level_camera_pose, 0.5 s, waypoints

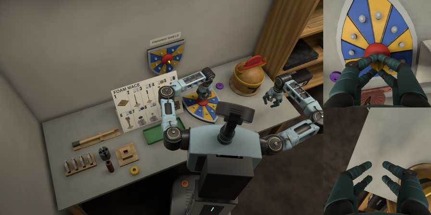R 678 1380 966, 0 100 0, -78 0 62, 22, tips 19 -19 131, 19 19 131, -19 19 131, -19 -19 131. L 270 1434 1055, 0 100 1, -97 0 -22, 0, tips 19 8 130, 19 -5 130, -19 -7 130, -19 7 131. Base. Camera 1515, 0 83 56, 100 0 0
R669845491500600500422500562022t500500500i500500500m500500500r500500500 L568859514500600501403500478000t500500500i500500500m500500500r500500500 B500500500

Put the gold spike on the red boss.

L568861514t500498499i500504498m500503498r500495498
